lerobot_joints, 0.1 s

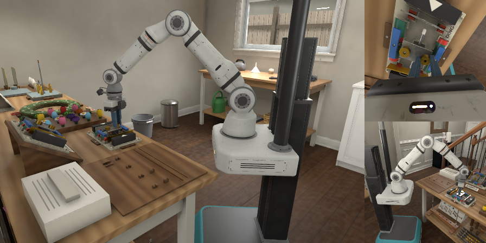R joints 5 37 95 0 48 -167, 628 -45 61, 0 0 -100, -30 -95 0, 21. Torso joints 406. Base. Camera 257 1040 459, 5 -94 -33, -100 -6 0
{"j1.pos": 4.5, "j2.pos": 37.0, "j3.pos": 95.1, "j4.pos": 0.1, "j5.pos": 48.1, "j6.pos": -167.0, "grip.pos": 19, "t1.pos": 405.6, "forward.pos": 0.0, "left.pos": 0.0, "turn_left.pos": 0.0}

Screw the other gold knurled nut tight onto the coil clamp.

{"j1.pos": 4.5, "j2.pos": 37.0, "j3.pos": 95.1, "j4.pos": 0.1, "j5.pos": 48.1, "j6.pos": -160.8, "grip.pos": 0, "t1.pos": 405.5, "forward.pos": 0.2, "left.pos": 0.0, "turn_left.pos": 0.0}
